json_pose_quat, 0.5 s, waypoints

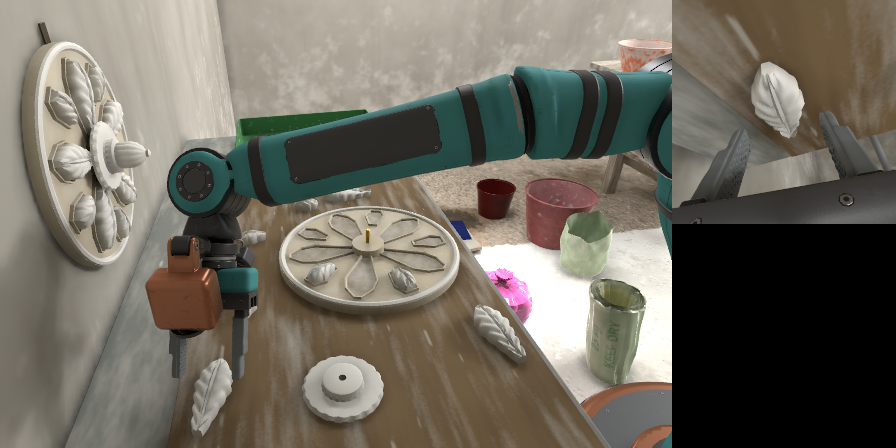R 879 93 55, 2 55 -84, -100 4 0, 63. Camera 700 495 488, 3 -86 -50, -100 -2 -4
{"arm": {"position": [0.879, 0.093, 0.055], "rotation": [0.207, -0.662, 0.692, 0.198], "gripper": 0.063}}

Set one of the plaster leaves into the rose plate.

{"arm": {"position": [0.879, 0.093, 0.035], "rotation": [0.206, -0.665, 0.690, 0.199]}}
